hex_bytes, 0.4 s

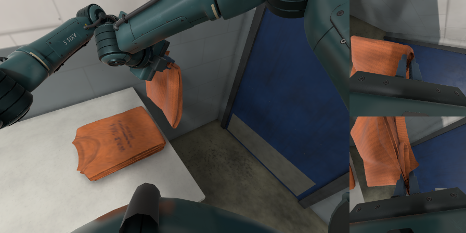R -19 244 464, 48 54 69, 48 -82 30, 9. L -119 246 637, 49 54 69, 48 -83 30, 8. Base. Head -9 46. Camera 1436, 0 72 70, 100 0 0

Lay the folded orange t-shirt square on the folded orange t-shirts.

7E1773844800800800F257EA78482F800800800F1C800800800800800
